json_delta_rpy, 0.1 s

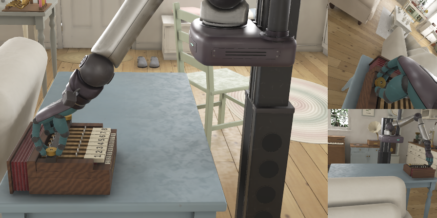R 514 344 902, 1 1 -100, 97 -22 1, 20, tips 15 28 124, 24 63 125, 6 63 125, -10 43 56, -22 42 51. Base. Camera 297 1425 1431, -5 -93 -36, -100 4 2

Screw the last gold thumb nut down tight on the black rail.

{"arm": {"position": {"x": 0.0, "y": 0.5, "z": -0.1}, "rotation": {"roll": 0.1, "pitch": 0.1, "yaw": -11.0}, "grip": 0.04, "thumb": {"thumb_x": 0.4, "thumb_y": 1.9, "thumb_z": -0.6}, "index": {"index_x": -0.5, "index_y": -1.4, "index_z": -0.5}, "middle": {"middle_x": 0.1, "middle_y": -1.2, "middle_z": -0.6}}}
